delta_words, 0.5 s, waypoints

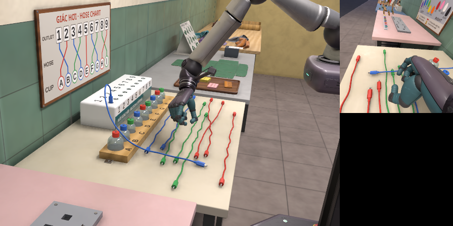R 95 468 1128, 27 89 -36, -64 -11 -76, 14, tips 17 27 106, 17 68 108, 6 44 74, -10 40 66, -21 39 60. Base. Camera 566, 2 35 94, 100 -6 0

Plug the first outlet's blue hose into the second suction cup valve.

R right 14 down 45 near 74 tipaway 5 ccw 25 tipright 4t500500500i500500500m500500500r500500500l500500500 B500500500
